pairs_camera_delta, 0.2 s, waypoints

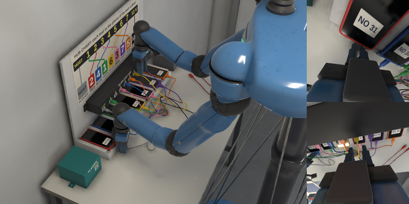R -54 -155 1885, -1 75 66, 44 -59 68, 27. L -131 207 1745, -1 75 66, 9 -66 75, 15. Base. Camera 2106, 1 -75 -66

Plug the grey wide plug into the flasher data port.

R: position x=+9 y=-4 z=+7 rotation rx=+0.0 ry=+0.8 rz=+0.7 | L: position x=+2 y=-2 z=-5 rotation rx=+0.0 ry=+0.0 rz=-0.1 grip=-15
